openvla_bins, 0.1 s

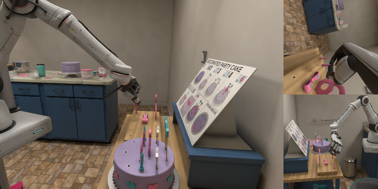R -28 45 951, 52 68 52, -40 -34 85, 0, tips 24 53 155, 26 79 157, 9 62 100, -14 57 89, -30 56 80. Camera 1306, 2 -96 -28

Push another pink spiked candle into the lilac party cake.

129 126 111 128 135 130 0 128 128 128 128 128 128 128 128 128 128 128 128 128 128 128
